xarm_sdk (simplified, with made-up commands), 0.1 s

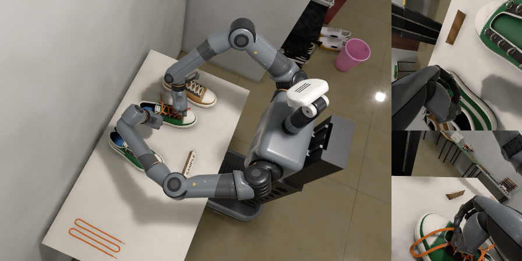R 473 -48 104, -3 1 -100, -46 89 2, 0, tips 17 38 108, 24 49 109, 6 45 65, -13 42 58. L 583 52 104, 31 -46 -83, 95 9 31, 0, tips 16 -40 108, 24 -49 109, 6 -45 64, -14 -43 56. Base. Camera 324 526 1452, 3 -35 -93, -92 -38 11
right.set_servo_cartesian([473.2, -48.0, 104.2, 178.7, -1.0, -152.7])
right.set_gripper_position(0)
right.move_thumb(16.6, 37.6, 108.0)
right.move_index(24.1, 49.0, 109.3)
right.move_middle(5.6, 44.6, 65.5)
right.move_ring(-13.5, 42.4, 58.0)
left.set_servo_cartesian([583.0, 52.4, 104.4, 159.6, 27.5, 85.6])
left.set_gripper_position(0)
left.move_thumb(15.7, -39.6, 107.8)
left.move_index(24.1, -49.4, 108.9)
left.move_middle(5.6, -44.8, 63.8)
left.move_ring(-13.6, -43.2, 56.0)
base.move(0.0, 0.0, 0.0)

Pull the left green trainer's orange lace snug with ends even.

right.set_servo_cartesian([473.5, -46.0, 94.0, 178.9, -0.5, -151.5])
right.move_thumb(17.7, 42.2, 106.0)
right.move_index(24.1, 44.4, 106.3)
right.move_middle(5.6, 44.6, 64.9)
right.move_ring(-13.5, 42.4, 58.1)
left.set_servo_cartesian([585.8, 62.0, 111.4, 158.7, 17.9, 89.2])
left.set_gripper_position(1)
left.move_thumb(17.7, -43.9, 105.8)
left.move_index(24.1, -44.3, 105.5)
left.move_middle(5.6, -45.0, 64.4)
left.move_ring(-13.5, -42.8, 56.4)
